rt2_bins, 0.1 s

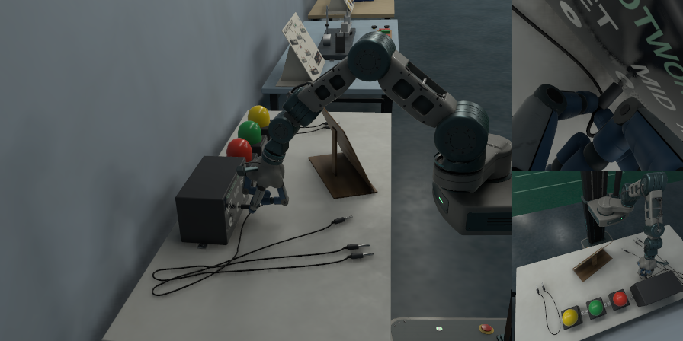R 657 -5 51, 37 -8 -93, -5 -100 6, 0, tips 0 -12 157, -24 0 99, 0 7 152, -21 0 125. Base. Camera 487 1364 833, 10 -89 -44, -99 -8 -6

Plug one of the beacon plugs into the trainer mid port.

0 128 128 126 128 128 128 255 128 128 128 128 128 128 128 128 128 128 128 128 128 128 128
